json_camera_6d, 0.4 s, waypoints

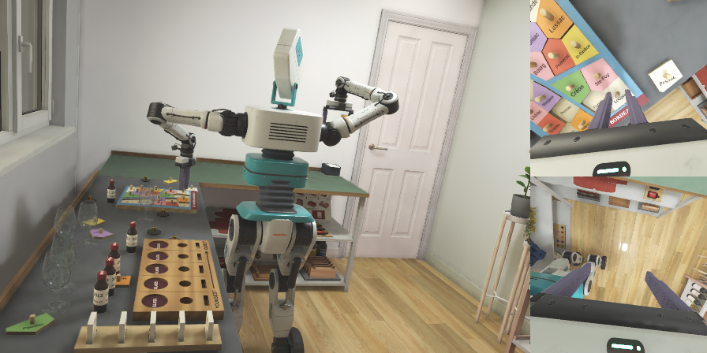R 369 -233 2118, -13 97 22, 96 7 27, 128. L -425 56 2085, -13 97 22, 36 -16 92, 31. Base. Camera 614, 13 -97 -22
{"right": {"position": [0.369, -0.233, 2.118], "rotation": [-0.247, -0.245, 0.937, 0.960, 0.066, 0.271], "gripper": 0.128}, "left": {"position": [-0.425, 0.056, 2.085], "rotation": [-0.924, -0.199, 0.327, 0.360, -0.163, 0.919], "gripper": 0.031}, "base": [0.000, 0.000, 0.000]}

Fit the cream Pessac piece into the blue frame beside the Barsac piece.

{"right": {"position": [0.369, -0.232, 2.118], "rotation": [-0.247, -0.245, 0.937, 0.960, 0.066, 0.271], "gripper": 0.128}, "left": {"position": [-0.411, 0.018, 2.135], "rotation": [-0.895, -0.209, 0.395, 0.428, -0.146, 0.892], "gripper": 0.031}, "base": [0.000, 0.000, 0.000]}
